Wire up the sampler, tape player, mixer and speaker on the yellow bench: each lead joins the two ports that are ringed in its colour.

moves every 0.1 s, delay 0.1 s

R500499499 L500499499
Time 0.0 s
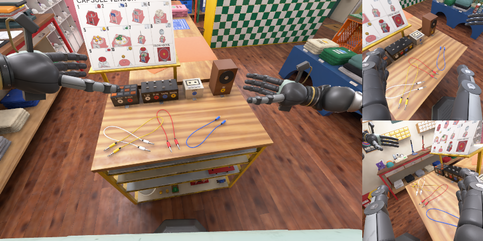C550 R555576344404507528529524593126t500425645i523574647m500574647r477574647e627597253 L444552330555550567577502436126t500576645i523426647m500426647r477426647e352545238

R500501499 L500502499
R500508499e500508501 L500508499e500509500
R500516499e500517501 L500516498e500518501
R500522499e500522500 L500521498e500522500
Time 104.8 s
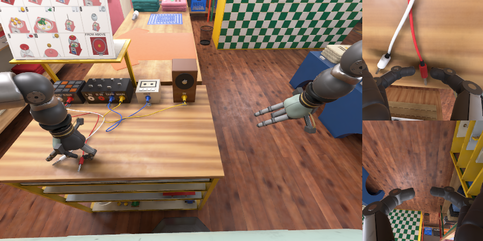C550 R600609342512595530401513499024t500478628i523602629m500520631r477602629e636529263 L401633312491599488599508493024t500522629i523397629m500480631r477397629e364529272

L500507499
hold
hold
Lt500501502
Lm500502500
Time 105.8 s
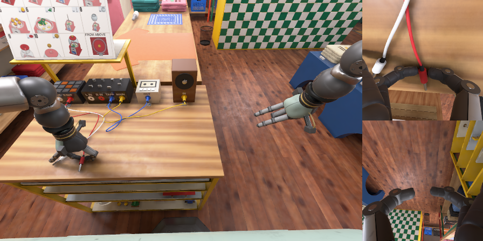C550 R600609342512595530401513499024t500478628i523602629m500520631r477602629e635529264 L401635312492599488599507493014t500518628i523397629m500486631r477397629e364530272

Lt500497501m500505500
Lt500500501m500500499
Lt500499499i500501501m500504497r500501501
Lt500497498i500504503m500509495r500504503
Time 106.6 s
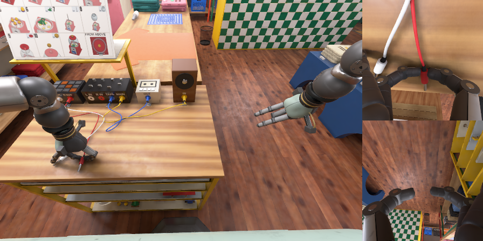C550 R600609342512595530401513499024t500478628i523602629m500520631r477602629e636529263 L401634312492599488599508493008t500516627i523405635m500490630r477405635e364528272

L500487499i500507504r500507504
L500486499i500506504m500511494r500507505
L500487499i500505503r500504503
L500491499i500507504
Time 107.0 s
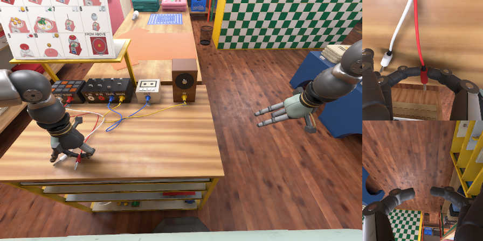C550 R600609342512595530401513499024t500478628i523602629m500520631r477602629e636529263 L401628312492599488599508493008t500516628i523411640m500490630r477413641e364527270

hold
hold
Li500504502
hold
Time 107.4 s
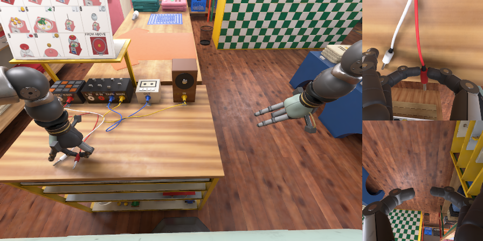C550 R600609342512595530401513499024t500478628i523602629m500520631r477602629e636529263 L401627312492599488599508493008t500516628i523418643m500490630r477411640e364526270

hold
hold
Li500502501
L500499499500499500500t500491495i500501500m500514491r500499499
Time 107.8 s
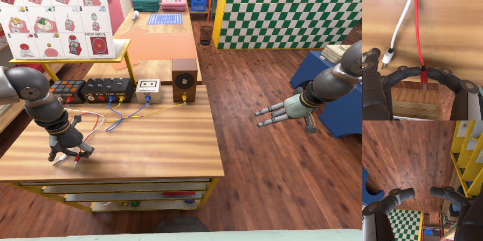C550 R600609342512595530401513499024t500478628i523602629m500520631r477602629e636529263 L401627312492599488599508493008t500516628i523420644m500490630r477411640e364526270

L500493501502494500500t500485491i500499499m500523483r500498499
L499487503505488500500t500482488i500500499m500528478r500499499
L499483506509480500500
L499480509512474500500t500481488i500502501m500529477
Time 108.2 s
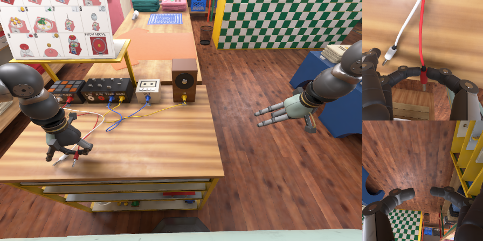C550 R600609342512595530401513499024t500478628i523602629m500520631r477602629e636529263 L401623314493600494599508512006t500515628i523421644m500491630r477411640e362527266

L498480512513471499500r500503502
L498482514514470498500r500504503e494502485
L499485515513470498500
L499486516513469498500r500501500
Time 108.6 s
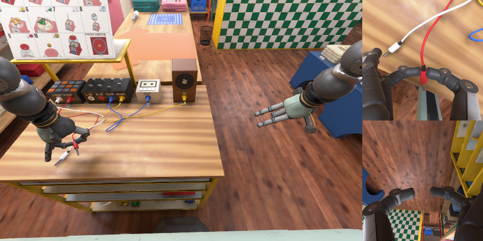C550 R600609342512595530401513499024t500478628i523602629m500520631r477602629e636529264 L401615321494599511583499555006t500514628i523422645m500490630r477413642e359528259

L498488516512469497500r500498498
L498489517511470496500
L498491518510469495500
L499493518509469494500e504494506
